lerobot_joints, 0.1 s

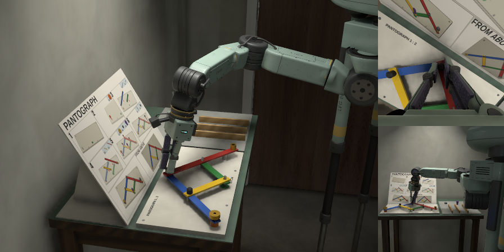R joints 60 102 -91 85 -88 80 43, 833 -183 54, 24 -7 -97, -29 -96 0, 14. Torso joints 618. Base. Camera 1481 759 706, -55 -72 -42, -79 61 0
{"j1.pos": 59.9, "j2.pos": 101.7, "j3.pos": -90.8, "j4.pos": 84.8, "j5.pos": -87.6, "j6.pos": 79.5, "j7.pos": 42.5, "grip.pos": 12, "t1.pos": 618.5, "forward.pos": 0.0, "left.pos": 0.0, "turn_left.pos": 0.0}

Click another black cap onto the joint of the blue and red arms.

{"j1.pos": 59.8, "j2.pos": 101.7, "j3.pos": -90.8, "j4.pos": 84.9, "j5.pos": -87.8, "j6.pos": 79.5, "j7.pos": 42.6, "grip.pos": 0, "t1.pos": 618.5, "forward.pos": 0.0, "left.pos": 0.0, "turn_left.pos": 0.0}
